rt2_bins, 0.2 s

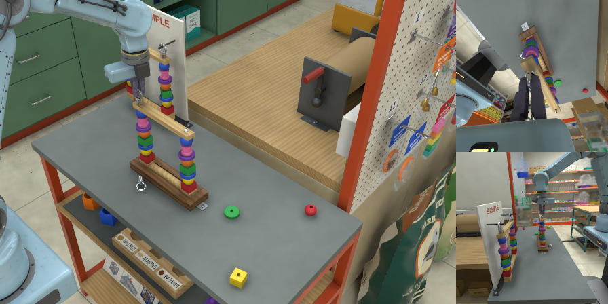R 563 107 269, 0 0 -100, 97 -24 0, 5. Camera -66 -765 963, 57 51 -65, 68 -73 2

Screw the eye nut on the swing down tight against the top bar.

0 128 127 127 127 128 48 255
